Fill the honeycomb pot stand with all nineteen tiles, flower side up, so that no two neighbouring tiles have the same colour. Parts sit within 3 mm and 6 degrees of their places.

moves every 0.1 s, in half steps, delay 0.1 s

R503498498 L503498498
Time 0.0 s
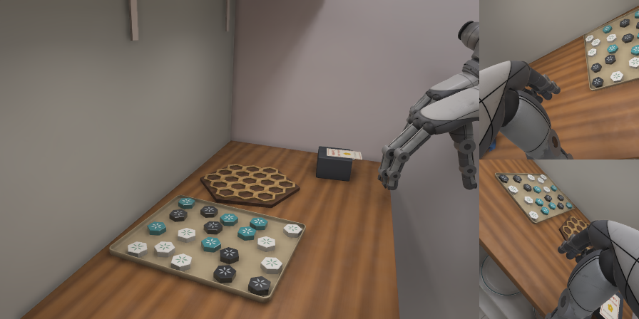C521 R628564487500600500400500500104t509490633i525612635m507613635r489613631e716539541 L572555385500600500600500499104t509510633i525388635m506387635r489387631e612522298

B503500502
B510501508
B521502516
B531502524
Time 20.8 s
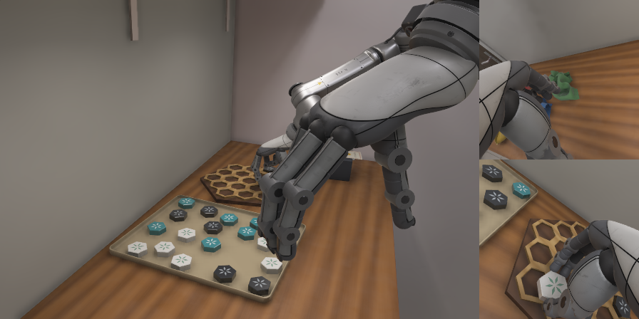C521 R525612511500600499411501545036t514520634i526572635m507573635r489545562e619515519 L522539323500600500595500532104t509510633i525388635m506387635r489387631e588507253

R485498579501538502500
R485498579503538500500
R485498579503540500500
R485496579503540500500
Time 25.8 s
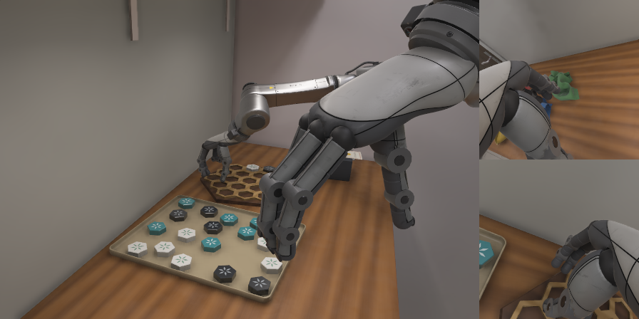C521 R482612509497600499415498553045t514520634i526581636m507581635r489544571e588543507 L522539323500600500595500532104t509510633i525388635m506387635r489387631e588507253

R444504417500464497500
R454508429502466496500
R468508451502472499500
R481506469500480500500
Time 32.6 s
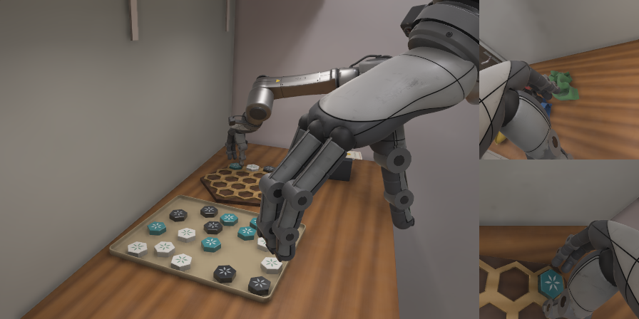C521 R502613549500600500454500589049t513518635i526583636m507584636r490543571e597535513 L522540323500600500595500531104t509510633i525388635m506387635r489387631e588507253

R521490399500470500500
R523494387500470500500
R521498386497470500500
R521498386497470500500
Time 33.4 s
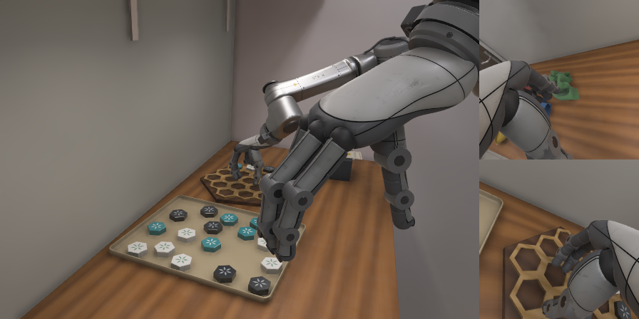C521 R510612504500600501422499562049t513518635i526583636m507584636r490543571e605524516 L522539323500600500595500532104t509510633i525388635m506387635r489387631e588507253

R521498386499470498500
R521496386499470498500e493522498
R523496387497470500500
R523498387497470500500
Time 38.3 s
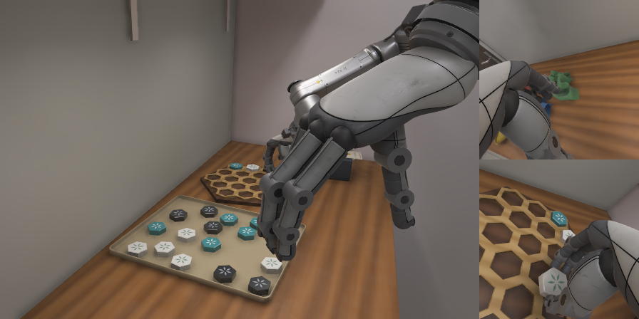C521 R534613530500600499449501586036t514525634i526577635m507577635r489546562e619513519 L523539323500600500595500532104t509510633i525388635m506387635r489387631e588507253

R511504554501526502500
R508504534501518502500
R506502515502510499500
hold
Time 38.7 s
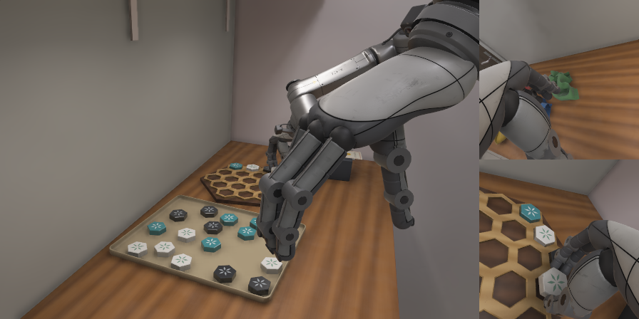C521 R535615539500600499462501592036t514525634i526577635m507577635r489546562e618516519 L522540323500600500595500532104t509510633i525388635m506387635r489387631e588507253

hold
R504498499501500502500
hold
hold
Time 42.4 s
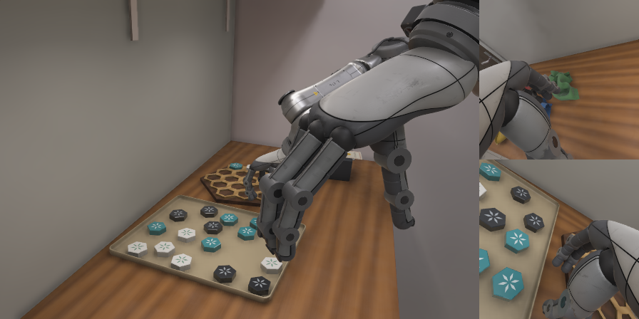C521 R519613475500600501413500549048t513519634i525583636m507583635r490544571e602528515 L522540323500600500595500532104t509510633i525388635m506387635r489387631e588507253

R488508441498476501500
R494508462500482500500
R500504483500490500500e498522497
Re503514500
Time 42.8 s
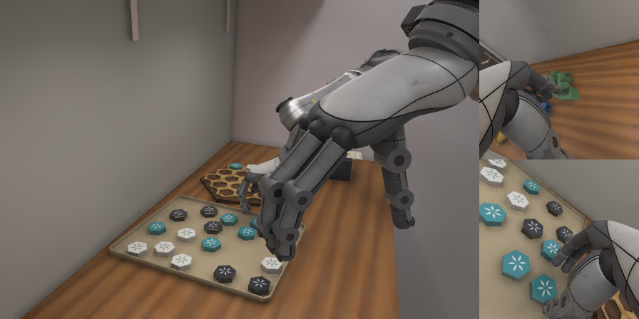C521 R517615466500600501407500538048t513519634i525583636m507583635r490544571e600532514 L522540323500600500595500532104t509510633i525388635m506387635r489387631e588507253

hold
hold
R502512499
R502524499
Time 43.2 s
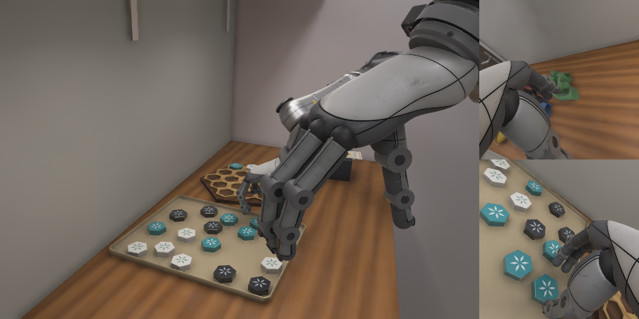C521 R517616466500600500407500537048t513519634i525583636m507583635r490544571e600535514 L523539323500600500595500532104t509510633i525388635m506387635r489387631e588507253

R503528500
R503522500t500502500i500498500m500498500
R504514499t501505500i500495500m500495500
R503506498t501505500
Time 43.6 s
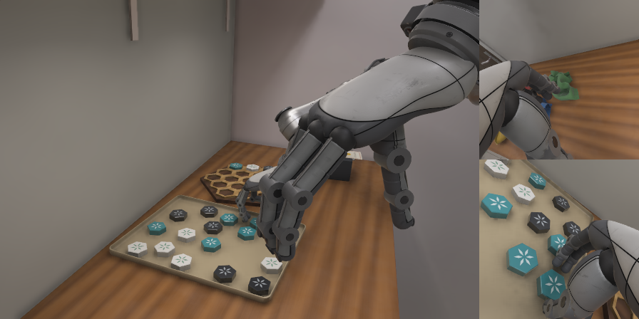C521 R517621467500600500407500537044t514520634i525581636m507581635r490544571e601539513 L522540323500600500595500532104t509510633i525388635m506387635r489387631e588507253

Rt501505500i500495500m500495500
Rt501504500i500495500m500495500
Rt500499500i500495500m499500500
Rt500504499i500499499m499499499r500500499
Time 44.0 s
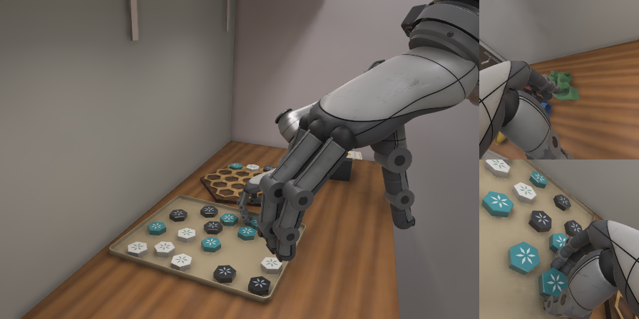C521 R517622466500600500407500537038t514523635i525576636m507577636r490544571e600539513 L522540323500600500595500532104t509510633i525388635m506387635r489387631e588507253

Rt501509498i500498499m500498499r500500497
R503488500t501509498m500497499
R503478500t501508499i500497500r500500497
R502468503500502500500t500507499m500496499r500500497
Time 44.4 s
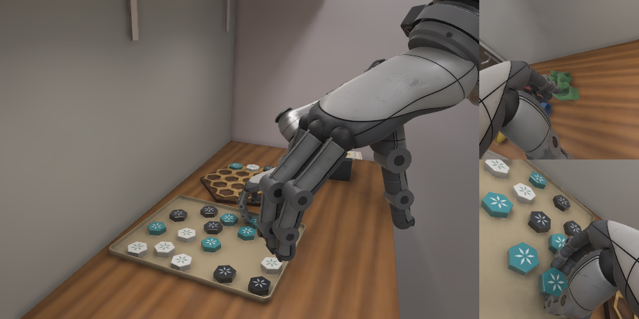C521 R517620467500600500407500537037t514524634i526577635m507577635r490544568e600537513 L522540323500600500595500532104t509510633i525388635m506387635r489387631e588507253

R503464510500508500500t500506499i499496499r500500497
R504466532500516500500t500506499r500500497
R505472554500524500500
R508482580500528500500t500507499r500501497
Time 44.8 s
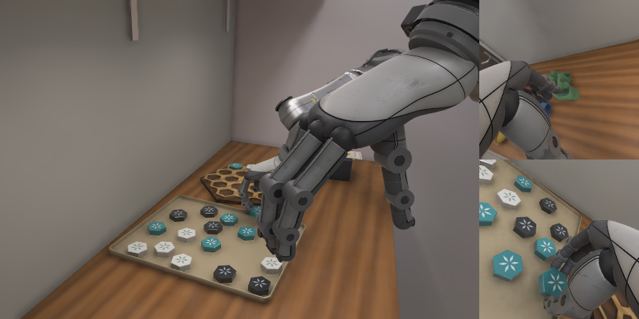C521 R517614473500600500412500547037t514524634i525577635m507577635r490544565e601530515 L522540323500600500595500531104t509510633i525388635m506387635r489387631e588507253

R508488597500528500500e523464510
R509492604500528500500
R509496604500528500500t501507499r499501499
R507496605503528500500
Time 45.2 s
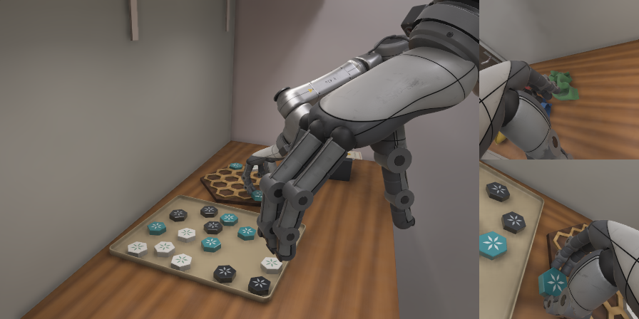C521 R518613494500600499423501564037t514524634i525577635m507577635r489545562e606521517 L523539323500600500595500531104t509510633i525388635m506387635r489387631e588507253

R509498604503528500500
R509496604503528500500
R510496606500528500500e515500504
R510498606500528500500
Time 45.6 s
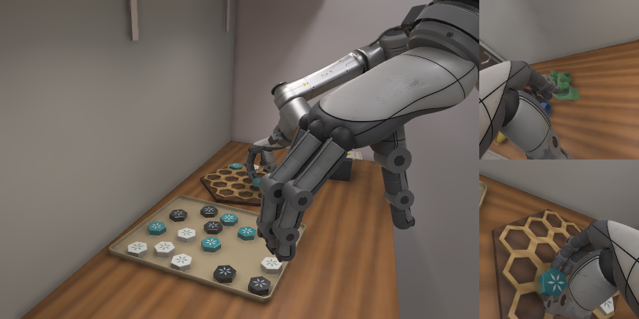C521 R519612516500600500437500578037t514524634i525577635m507577635r489546562e609517517 L522540323500600500595500532104t509510633i525388635m506387635r489387631e588507253

R510502603501528502500
R507504592503528500500
R506504581503528500500
R505504556503524500500
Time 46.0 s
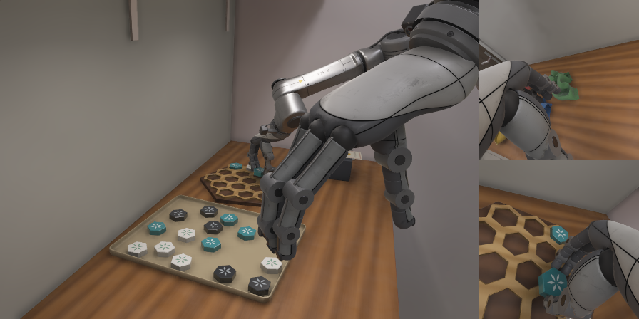C521 R521614536500600500454500589037t514524634i525577635m507577635r489546562e609520518 L522540323500600500595500531104t509510633i525388635m506387635r489387631e588507253

R505504534501518502500
R504502515500510500500
hold
hold
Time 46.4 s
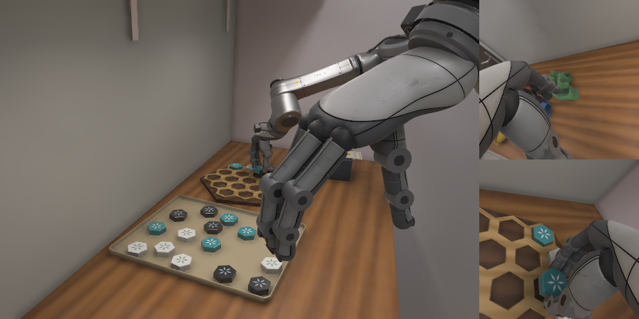C521 R521615541500600499462501593037t514524634i525577635m507577635r489546562e609523517 L522540323500600500595500532104t509510633i525388635m506387635r489387631e588507253

R503496498503500500500
hold
hold
R504504499
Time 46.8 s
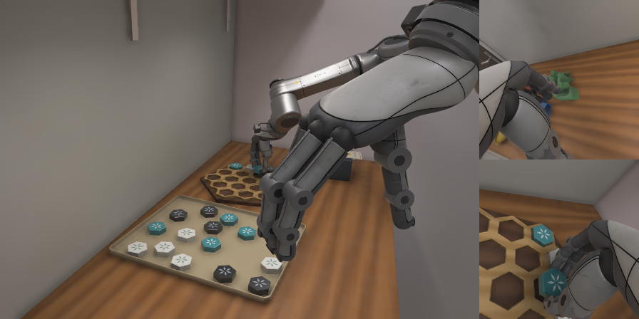C521 R521615541500600500462500593037t514524634i525577635m507577635r489546562e609523517 L522540323500600500595500532104t509510633i525388635m506387635r489387631e588507253

R504514499t500505499i500498500m500497499
R504516499t500502500i500499500m500499500
R504512499t500499500i500501500m500501500
R503506500
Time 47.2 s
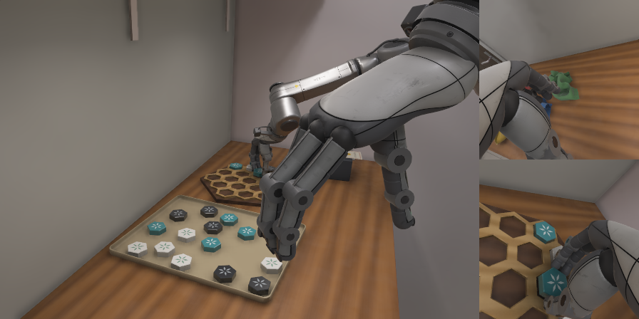C521 R521618541500600500462500593038t514523634i525577635m507578635r489546562e609526517 L522540323500600500595500532104t509510633i525388635m506387635r489387631e588507253

Rt500499500i500501500m500501500
Rt500499500i500501500m500502500
Rt500499500i500502500m500503500
R503494498
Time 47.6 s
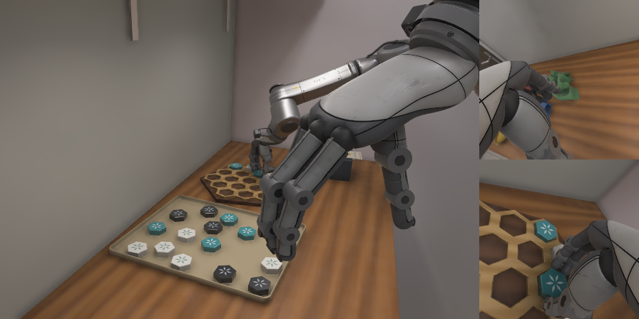C521 R521619541500600500462500593041t514522634i525579635m507579635r489546562e608526517 L522540323500600500595500532104t509510633i525388635m506387635r489387631e588507253

R503492498
hold
Rr500499504
Rr501498507
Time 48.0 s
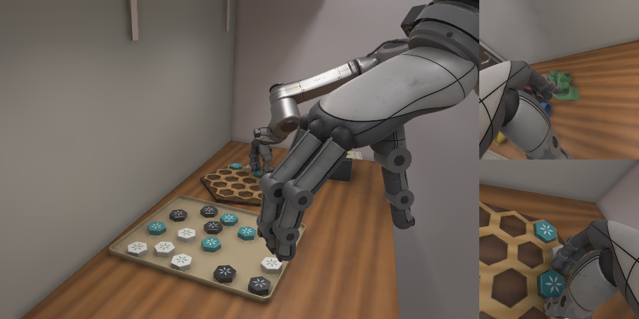C521 R521618541500600500462500593043t514521634i525580635m507580635r489545563e609526517 L522540323500600500595500532104t509510633i525388635m506387635r489387631e588507253

R503496500i500501500r501498507
Rr500499505
R504490499
R503484498t500498500i500502500m500502500
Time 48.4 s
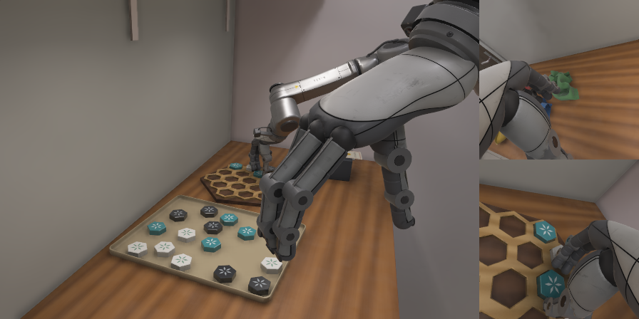C521 R521618541500600500462500593043t514521634i525581635m507581635r489543570e609525517 L522540323500600500595500532104t509510633i525388635m506387635r489387631e588507253

R501480494500496500500t500497500m500503500r500500501
R498478487500492500500i500502500
R485478471500484500500e497496500
R474482452500478500500e494504499
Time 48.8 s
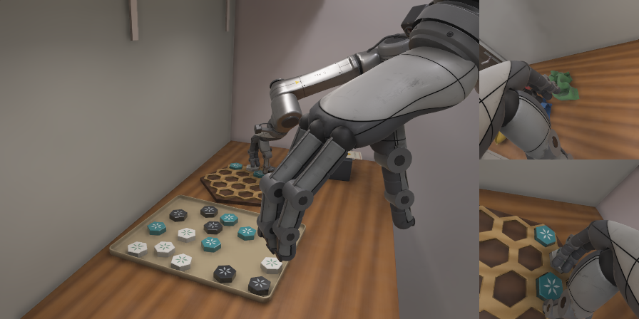C521 R519614538500600501457500590048t513519634i525583635m507583635r489543571e608522517 L523540323500600500595500532104t509510633i525388635m506387635r489387631e588507253

R464488432500474500500e484516495
R456490418498472501500e477522493
R452494413498472501500e473532491
R452496413500472500500
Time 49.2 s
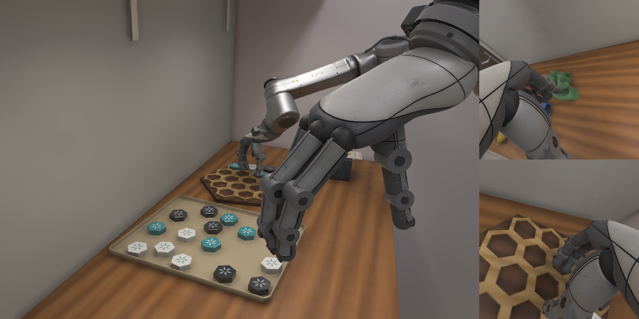C521 R510612523500600500440500580049t513519634i525583635m507583635r489543571e605525516 L522540323500600500595500532104t509510633i525388635m506387635r489387631e588507253

R454498412500472500500
R452496413498472501500
R452496413498472501500
R452496413498472501500
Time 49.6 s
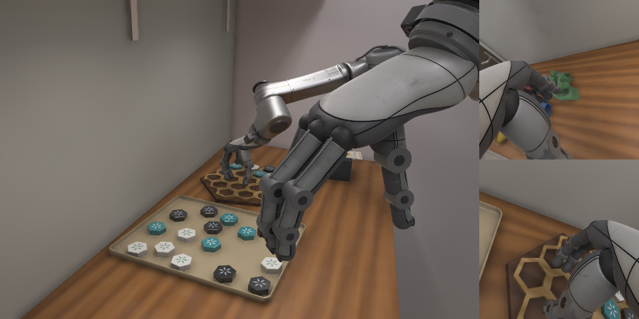C521 R499612505500600500425500566049t513519634i525583635m507583635r489543571e598532513 L522540323500600500595500532104t509510633i525388635m506387635r489387631e588507253

R454500412498474501500
R453502415500474500500e459550473
R457506420500472500500e461550472
R461506429500472503500
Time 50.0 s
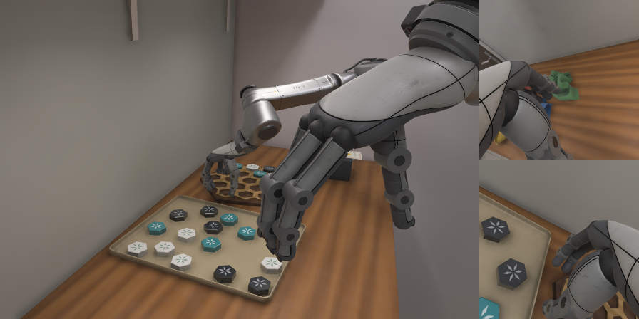C521 R489613487501600500414501550049t513519634i525583635m507583635r489543571e590541508 L522540323500600500595500532104t509510633i525388635m506387635r489387631e588507253

R473508448500476503500
R485506466498482501500
R495504484
hold
